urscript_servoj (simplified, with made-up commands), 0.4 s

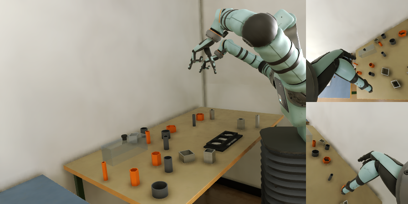R joints 8 92 38 104 119 -92 60, 470 -444 349, 14 23 -96, 98 -16 11, 61, tips 13 -11 103, 13 89 104, 5 37 63. L joints 141 72 -81 113 134 -107 106, 449 128 429, 0 0 -100, -100 0 0, 61, tips 13 11 103, 13 -89 104, 5 -37 63. Torso joints 177. Base. Camera 342 1154 507, 30 -93 -20, -95 -29 -8
right: servoj([0.1323, 1.6123, 0.6718, 1.8234, 2.0824, -1.6136, 1.0419])
right: rq_move(63)
right: set_thumb([0.013, -0.011, 0.103])
right: set_index([0.013, 0.089, 0.104])
right: set_middle([0.005, 0.037, 0.063])
left: servoj([2.4536, 1.2594, -1.4222, 1.9775, 2.3310, -1.8754, 1.8543])
left: rq_move(63)
left: set_thumb([0.013, 0.011, 0.103])
left: set_index([0.013, -0.089, 0.104])
left: set_middle([0.005, -0.037, 0.063])
set_torso([0.177])
set_base([0.000, 0.000, 0.0000])

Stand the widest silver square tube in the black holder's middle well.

right: servoj([0.6233, 1.3016, 0.1316, 1.5280, 1.8974, -1.5258, 0.7135])
right: rq_move(62)
right: set_thumb([0.013, -0.010, 0.103])
right: set_index([0.014, 0.089, 0.104])
left: servoj([2.4426, 1.2615, -1.4110, 1.9792, 2.3313, -1.8823, 1.8574])
left: set_thumb([0.013, 0.010, 0.103])
left: set_index([0.014, -0.089, 0.104])
set_base([0.000, 0.000, 0.0003])
